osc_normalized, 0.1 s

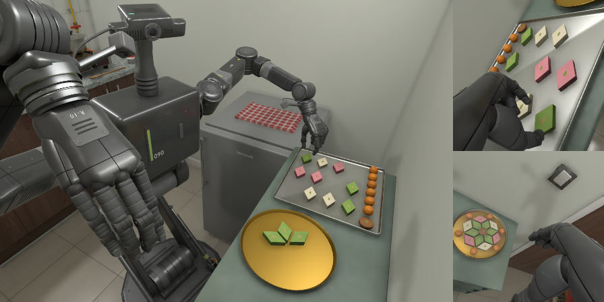R 422 -320 399, 0 0 -100, 100 0 0, 96, tips 15 -12 123, 21 106 124, 4 106 125, -13 107 122, -28 104 102. L 346 465 62, 0 0 -100, -93 38 0, 28, tips 15 -17 125, 15 -76 125, 6 -44 74, -10 -40 66, -22 -39 59. Base. Camera 669 -420 655, -53 63 -57, 76 66 2

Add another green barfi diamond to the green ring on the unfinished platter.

[0.000, 0.000, 0.000, 0.000, 0.000, 0.000, -1.00, 0.000, 0.000, 0.000, 0.000, 0.000, 0.000, 0.000, 0.000, 0.000, 0.000, 0.000, 0.000, 0.000, 0.000, 0.000, -0.005, 0.000, -0.037, 0.000, 0.000, 0.000, 0.42, 0.000, 0.000, 0.000, 0.000, 0.000, 0.000, 0.000, 0.000, 0.000, 0.000, 0.000, 0.000, 0.000, 0.000, 0.000, 0.000, 0.000, 0.000]
